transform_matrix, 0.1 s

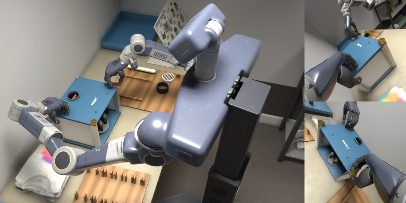R 507 -177 1013, 0 0 -100, 79 61 0, 14, tips 13 32 123, 26 59 124, 6 61 124, -10 40 59, -21 40 53. L 601 104 1006, 0 -22 -98, 7 97 -22, 35, tips 15 -22 124, 21 -72 125, 4 -71 125, -12 -72 121, -27 -73 109. Base. Camera -188 720 2055, 34 -61 -72, -87 -48 0
right matrix: -0.610 0.792 0.000 0.507 0.792 0.610 0.003 -0.177 0.003 0.001 -1.000 1.013; gripper: 0.014; thumb: 0.013 0.032 0.123; index: 0.026 0.059 0.124; middle: 0.006 0.061 0.124; ring: -0.010 0.040 0.059; little: -0.021 0.040 0.053
left matrix: -0.998 0.070 -0.003 0.601 0.069 0.973 -0.221 0.104 -0.013 -0.221 -0.975 1.006; gripper: 0.035; thumb: 0.015 -0.022 0.124; index: 0.021 -0.072 0.125; middle: 0.004 -0.071 0.125; ring: -0.012 -0.072 0.121; little: -0.027 -0.073 0.109
base: 0.000 0.000 0.000

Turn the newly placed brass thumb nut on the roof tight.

right matrix: -0.494 0.869 -0.001 0.508 0.869 0.494 0.004 -0.175 0.004 0.001 -1.000 1.012; gripper: 0.000; thumb: 0.019 0.063 0.110; index: 0.021 0.046 0.119; middle: 0.005 0.048 0.118; ring: -0.010 0.041 0.057; little: -0.021 0.041 0.051
left matrix: -0.997 0.070 -0.012 0.600 0.071 0.976 -0.206 0.104 -0.003 -0.206 -0.978 0.998; middle: 0.005 -0.073 0.127
